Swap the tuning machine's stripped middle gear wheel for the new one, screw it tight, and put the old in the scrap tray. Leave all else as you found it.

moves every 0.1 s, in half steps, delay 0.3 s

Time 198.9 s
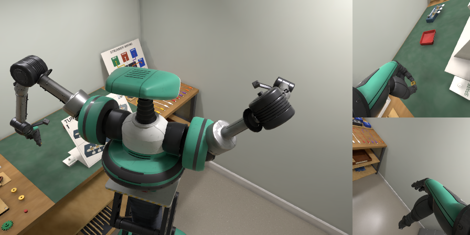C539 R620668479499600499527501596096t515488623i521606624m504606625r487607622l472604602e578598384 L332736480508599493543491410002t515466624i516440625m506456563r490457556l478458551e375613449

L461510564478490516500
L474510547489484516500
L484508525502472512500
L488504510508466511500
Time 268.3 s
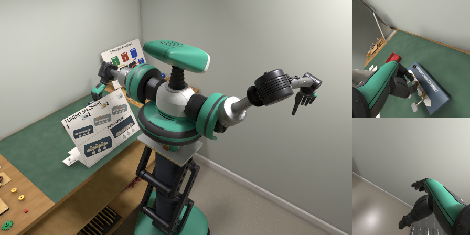C539 R660668487499600500559501581096t515488623i521606624m504606625r487607622l472604602e588598413 L374758613499600500575501566002t515465625i516439625m506457574r490460566l478461560e415669558

L498498501500554500500
L497498499499582498500t501490497i502510497m500500497r500500497
L499496498499592498500t502489497i502511497m500500497r500500497l501499497
L497496499499594498500t502486496i502512497m500500497e501420495
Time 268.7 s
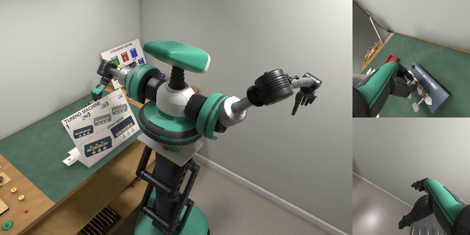C539 R660668487499600500559501581096t515488623i521606624m504606625r487607622l472604602e588598413 L374758613499600500582501557000t515463624i516440625m506456572r490460564l479461558e415667558

L498498501499594498500t502485495i502514496m500500497r500500497l500500498
L498496501501594497500t501483494i502515495m500500497r500500497l500500498
L499496503502592499500t502483493i503515494m500500497l500500498
L501496502501578497500m500500497r500499498l500499498e491480480
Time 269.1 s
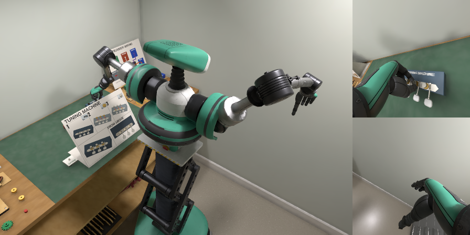C539 R660668487499600500559501581096t515488623i521606624m504606625r487607622l472604602e588597413 L373758613499600499599501485000t515463624i516441625m507456568r490460560l479460554e414645557

L503498501499546498500m500500497
hold
Lt502484494i502516494m500499498r499499499l500499499
hold
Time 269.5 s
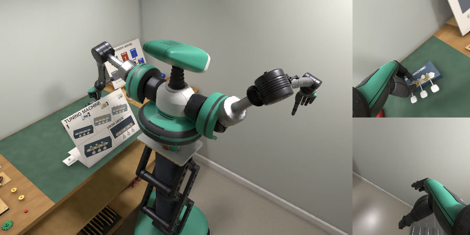C539 R660668487499600500559501581096t515488623i521606624m504606625r487607622l472604602e588597413 L373758613500600499579500438000t515463624i517441625m507456565r490460558l479460552e413640555

L504496502502498499500t502489497i501511497r500499499
L503498501502494499500t500497499i500503499m500501501r501500500l500501500
L503498501502482499500t500501500i500499500r501501501l500501501
L502498503501452502500t500501500i500499500r500501501
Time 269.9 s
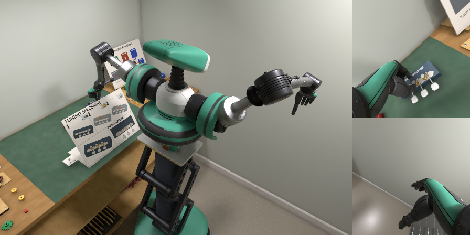C539 R660668487499600500559501581096t515488623i521606624m504606625r487607622l472604602e588598413 L373758613500600500577500436000t515463624i517440626m507455562r490459557l478458551e413640554

L502500503501422502500t500502500i500499500
L502502499498408501500i500498500
L502502499497404499500t501501499
L502504499499402498500i500500499
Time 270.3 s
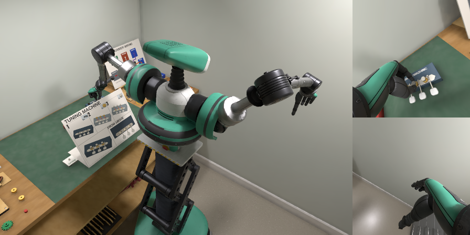C539 R660668487499600500559501581096t515488623i521606624m504606625r487607622l472604602e588597413 L373757614499600501593501463003t514466624i516439626m507456564r490459558l478459552e414642556

L503504498500402500500t501502500m500500503r500500502l501500501
L503502498500402500500t500503500i499500500m500500506r500500504l500500503
L503500498498412501500t500502501m500500503l500501503
L502502496497446499500m500502504
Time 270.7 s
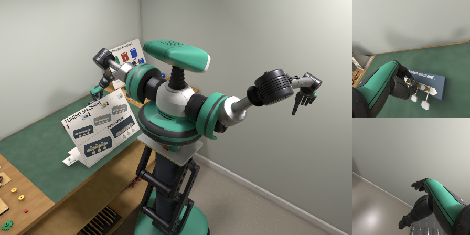C539 R660668487499600500559501581096t515488623i521606624m504606625r487607622l472604602e588598413 L373758614500600501597500523004t515466624i516438625m507456564r490459558l478459552e413651557

Lt500501500m500501504r500500502l500500502
Ll501500502
Lr500500502
L502500499500500500500m499499502r500500502l500500502
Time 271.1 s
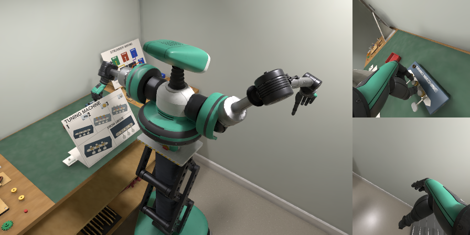C539 R660668488499600500559501581096t515488623i521606624m504606625r487607622l472604602e588598413 L374758613500600500574500567006t515469624i516437625m507458570r490460562l478460556e416669559

Lm499499503r500500503l500501503
Lt500496500i500505500
L500500500500502500500
Li500505500
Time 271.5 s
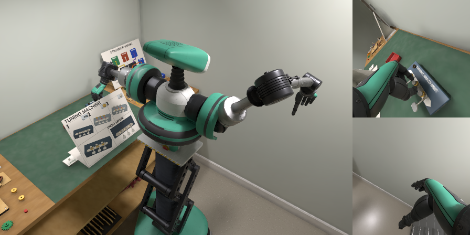C539 R660668487499600500559501581096t515488623i521606624m504606625r487607622l472604602e588598413 L374758613500600500574500567007t515469624i516437625m506457573r490460565l478461559e416669559

L500498500500504500500t500497500i500500499
L500500500500506500500t500497500
L501500502500506500500t500497500
L499498503500528500500t500499500i500503500m500500499
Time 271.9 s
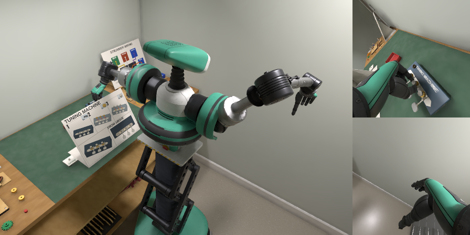C539 R660668487499600500559501581096t515488623i521606624m504606625r487607622l472604602e588598413 L374758613500600500575500566002t515466624i515440626m506457575r490460566l478461560e416669559

L497498502500564500500t500495498i501508498m500500497r500500498l500499498
L497498499500588500500t501495498i502510497r500500497l501500497
L501498497500594500500t502493498i502510497m500500497l501499497
L501496497499594498500t502490497i502510497m500500497r500500497l501499497
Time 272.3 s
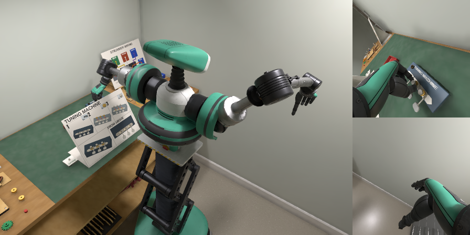C539 R660668488499600500559501581096t515488623i521606624m504606625r487607622l472604602e588598413 L373758614500600500589500546001t515464624i515440626m506456574r490460566l478461559e413661558

L500496500499594498500t501489496i502512496m500500497r500500497
L500496500501592497500t500487495i502514495m500500497l500500498
L500496500501590497500t500486495i502515494m500500497r499500497l500500498
L502496499501570497500t500485495i502516494m500500497l500500498e486488480
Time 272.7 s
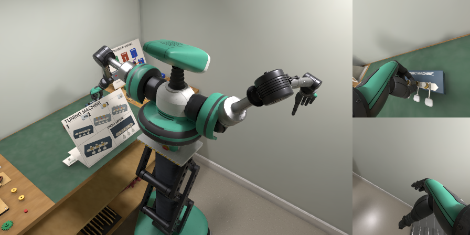C539 R660668487499600500559501581096t515488623i521606624m504606625r487607622l472604602e588597413 L373758613499600499598501479000t516464624i516441625m506456570r491460561l479460555e414644557

L503496498501536497500m500500497r500499497l500499498
Lm500500497l500499498
hold
L503496501501498502500t500487495m500499498r500499499l500499499
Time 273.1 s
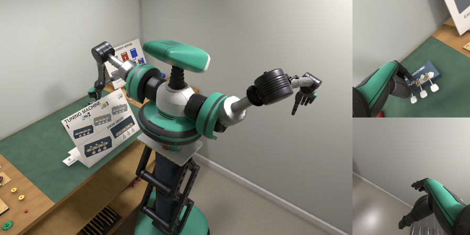C539 R660668488499600500559501581096t515488623i521606624m504606625r487607622l472604602e588597413 L373758613500600499577499436000t516463624i516440625m506456566r490459558l479460553e413640554

hold
hold
L503496501502494499500t500494498i502509497
L503496501502486499500t499500500i500501500m500501501
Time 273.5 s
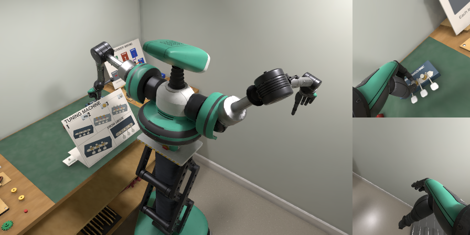C539 R660668488499600500559501581096t515488623i521606624m504606625r487607622l472604602e588597413 L373758613500600499576500436000t516462624i516440626m506455563r490458557l478458551e413640554

L501496502503456501500t500501500i500499500
L499498503501426502500t500502500i499499500
L501500502501408502500t501501500i500498500
L503502501500404500500t501501500
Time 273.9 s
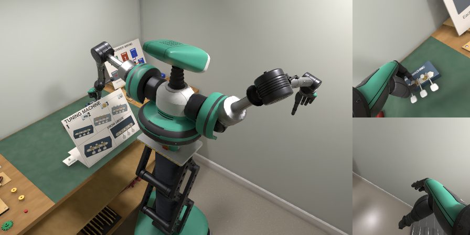C539 R660668487499600500559501581096t515488623i521606624m504606625r487607622l472604602e588597413 L373758613500600500581500441001t516463624i516439626m506455564r490458557l478458551e413640554

L504502502500402500500
L501502502500402500500t500502500m500500501r500501502l500501501
L501502502500402500500m500500502l500502502
L503502501500408500500t499502500m500500504l500501502
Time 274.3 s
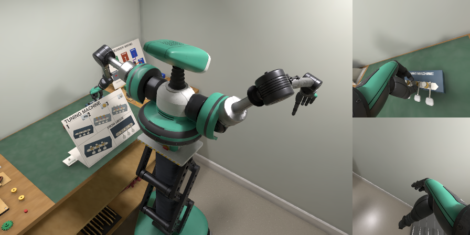C539 R660668487499600500559501581096t515488623i521606624m504606625r487607622l472604602e588597413 L373757613500600501600500502004t517466624i516437626m506456564r490458557l478458551e413646557

L505502497497438499500t499502500m500500504r499499504l501502503
L502502496497474499500m500500504r500500504l501501505
L501500497500494500500t499501500m500499504
Lm500500502r500500502l500500503
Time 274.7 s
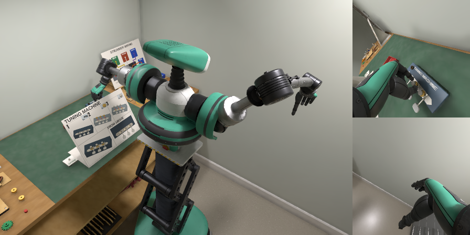C539 R660668487499600500559501581096t515488623i521606624m504606625r487607622l472604602e588597413 L374758614500600500578500563006t516468624i516437626m506456567r490459559l478460553e414665558

L500500500m500500502r500500502l500500502
Lm500500502
Lr500500502
Lt500499500i500504499m500501502r500501502
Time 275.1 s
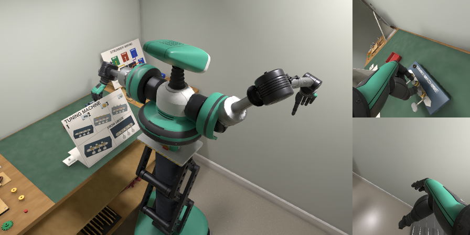C539 R660668487499600500559501581096t515488623i521606624m504606625r487607622l472604602e588597413 L374758613500600500574500567007t515469624i516437626m506456571r490459563l479461558e416669559

Lt500496500i500507499
L500498500500502500500i500506500
L500498500500504500500t500496500i500499500
L501500502500504500500t500496500i500499499
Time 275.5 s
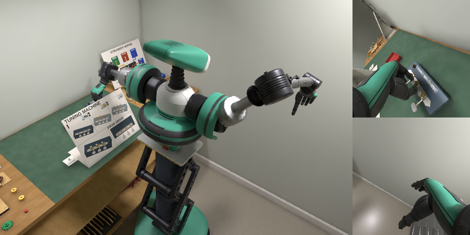C539 R660668487499600500559501581096t515488623i521606624m504606625r487607622l472604602e588597413 L374758613500600500574500567006t515468624i516439626m506456574r490460566l479461559e416670559

L501500502500506500500t500496500
L500500500500510500500t500498499i501508499
L498498501500540500500t501495498i502513497m500500497r500500497l500500498
L498498501500572500500i502512497l501500497
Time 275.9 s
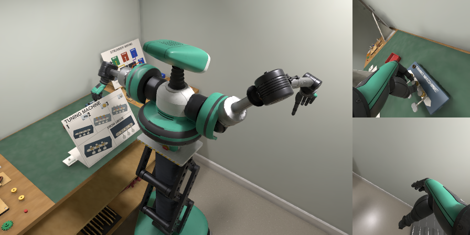C539 R660668487499600500559501581096t515488623i521606624m504606625r487607622l472604602e588597413 L374758613500600500576500565001t515464624i515438625m506457574r490460566l479461559e415669558

L500498500500590500500t501493498i502512497m500500497r500500497
L500498500499594498500t502490497i502512496m500500497r500500497l501499497
L500498500499596498500t502488496i502513495m500500497r500500497
L500498500499594498500t502487495i503515494m500500497r500500497l500500498
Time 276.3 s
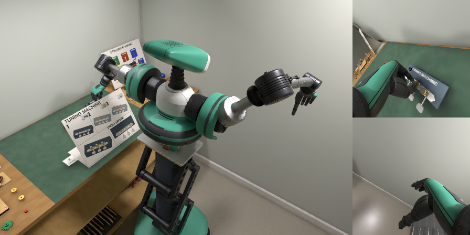C539 R660668487499600500559501581096t515488623i521606624m504606625r487607622l472604602e588597413 L373758613499600500594501535000t515464624i516441626m506457572r490460563l479461557e413659557

L501496502501592497500t502485495i503516494m500500497r500500497l500500498
L501496502501588497500t502484494i503517493m500500497l500500498e492472479
L504496500501560497500m500500497r499499498l500499498
L504498500501526497500m500500497
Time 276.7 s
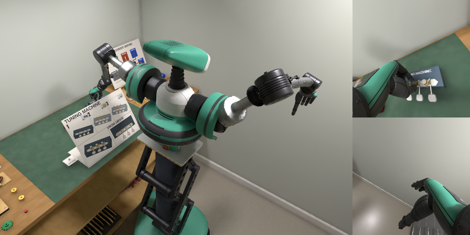C539 R660668487499600500559501581096t515488623i521606624m504606625r487607622l472604602e588597413 L373758613499600499594501467000t515464624i516442626m507457568r491460560l479460554e414643557

L504496500500506500500i503518493m500499498r500499499l500499499
hold
Lm500499499r500499499l500499499
Lt502488496i503516495
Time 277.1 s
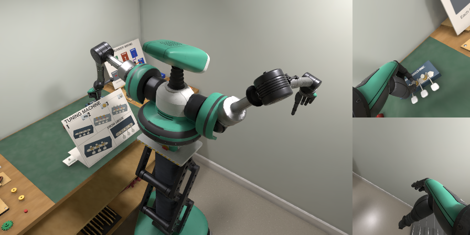C539 R660668487499600500559501581096t515488623i521606624m504606625r487607622l472604602e588598413 L373758613500600500577499436000t515463624i516442626m507456564r490459558l479459552e413640554

L504496500502496499500t501495498i501507498
L504498500502490499500t500501500i500500499m500501501r500501501l500501501
L502498503501462502500i500499499
L502498503501430502500t500502500i500499499
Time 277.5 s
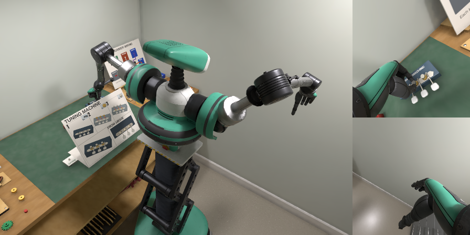C539 R660668488499600500559501581096t515488623i521606624m504606625r487607622l472604602e588598413 L373758613500600500577500436000t515463624i516441626m507455563r490458557l478458551e413640554

L503500501500410500500t501502500i500498500
L502502499500404500500t501502500
L502504499498402501500i499498500
L502504499497402499500m500500502r500500502l501501502
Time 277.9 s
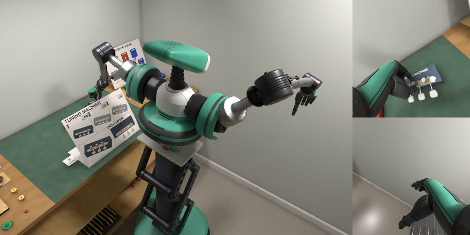C539 R660668487499600500559501581096t515488623i521606624m504606625r487607622l472604602e588598413 L373757614500600501594501465003t515466624i516439625m507456564r490459558l478459552e414641556

L503502498499402498500t500501500i500499500m500500504r500502503l501502503
L504500500500404500500t499502500r500500505l501501505
L505502497498430501500m500502504r500500504
L503504494497466499500i500501500m500502504l500500503
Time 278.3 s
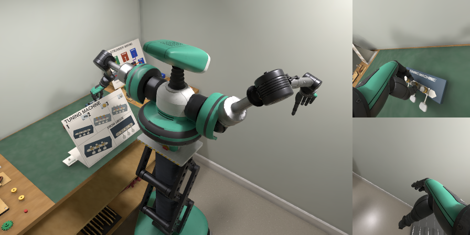C539 R660668487499600500559501581096t515488623i521606624m504606625r487607622l472604602e588598413 L373758614500600501594500533006t516467624i515437625m507456565r490460559l478460553e413653557

Lm500501504r500500502
L501500497r500500502l500500502
Li500501500m499498503r500500502
L500500500500502500500t500497501i500505500
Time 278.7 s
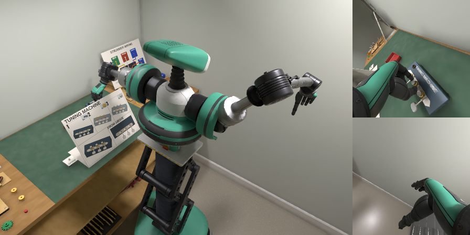C539 R660668488499600500559501581096t515488623i521606624m504606625r487607622l472604602e588598413 L374758614500600500574500568006t515469624i515437625m507458571r490460564l479461558e416670559

L500500500
L500500500500504500500t500496500i500505500
L502500499500504500500t500494500i500501500
L502500499500506500500
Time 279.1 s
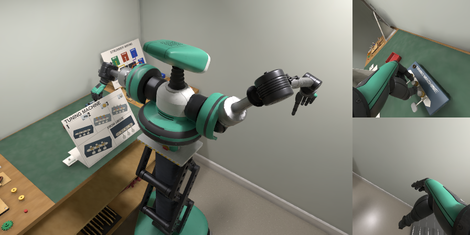C539 R660668487499600500559501581096t515488623i521606624m504606625r487607622l472604602e588598413 L374758613500600500574500567005t515468624i515439626m506457574r490460566l479461559e416670559

L500500500500508500500t500498499i501505499
L498498501500532500500t501493497i502512496m500500498r500499499l500500499
L498498501500566500500t501487495i503518494m500500497r500500497l500500497
L498498501499588498500t502484494i504520493m500500497l501500497
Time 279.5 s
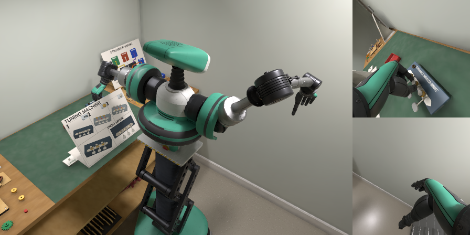C539 R660668487499600500559501581096t515488623i521606624m504606625r487607622l472604602e588598413 L374758613500600500577500564001t515464625i515440626m506456574r490460566l479461559e415668558

L500496500499594498500t502483494i503519493m500500497r500500497
L500496500501594497500m500500497r500500497l501499498e501426495
L501496502501594497500t503483494m500500497r500500497l500500498
L501496502502592499500m500500497r500500497l500500498
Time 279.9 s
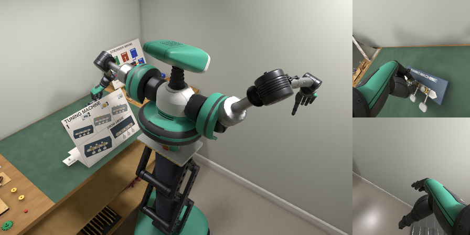C539 R660668487499600500559501581096t515488623i521606624m504606625r487607622l472604602e588598413 L373758613499600500599501512000t514464624i517442626m506456571r490460563l479461557e413650557

L501496502502590499500m500500497r500500497l500500498
L504496500499568498500
L504496500499532498500m500500497r499499498l500499498
hold
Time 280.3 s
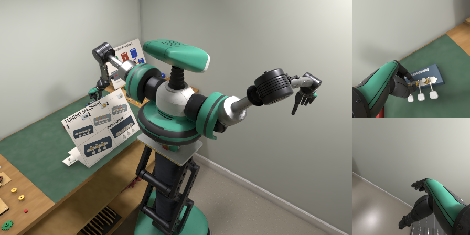C539 R660668487499600500559501581096t515488623i521606624m504606625r487607622l472604602e588597413 L373758613499600500589501455000t515464624i516442626m506456567r491460559l479460554e414642556

hold
Lt501485495i503518493m500500498r500499499l500499499
L505498501500496500500t500493498i501509497m500500499
L505498501500486500500t500501500i500501500m500500501r500500501l500500501
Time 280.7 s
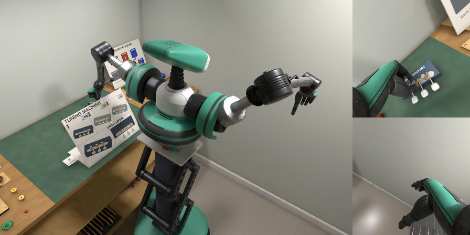C539 R660668488499600500559501581096t515488623i521606624m504606625r487607622l472604602e588597413 L373758613500600500577500436000t516463624i516442626m506456564r490459557l479459552e413640555

L504496502503456501500t500501500i500499500r500501501l500501501e505506509
L502498503503426501500t500502500i500499500
L503500501500410500500t501502500i500499500
L503502501498404501500t501502500i500497500
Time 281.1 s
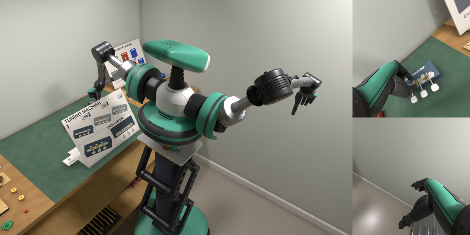C539 R660668487499600500559501581096t515488623i521606624m504606625r487607622l472604602e588597413 L373757613499600500585501447002t515465624i515440627m506456564r490459557l478459552e414640556

L503504501498402501500t500504500i499496499m500500502r500500503l501500502
L503504498499400498500t500503500i500498499r500501504
L504504500499402498500m500503505l501501505
L504502500500408500500m500502505r500499504
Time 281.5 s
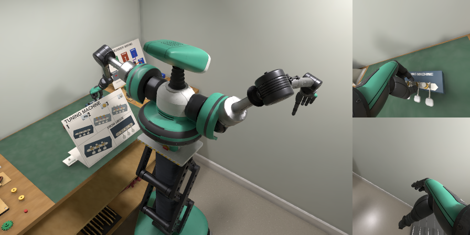C539 R660668487499600500559501581096t515488623i521606624m504606625r487607622l472604602e588597413 L373757614499600501600501501005t516467625i516438626m506456565r490460558l478460552e414646557

L504504495500438500500m500501504r500499504l500501504
L504502495497474499500t499500500m500500502l500500502
Lm500500502r500500502
L502500499500498500500m500499502l500500501
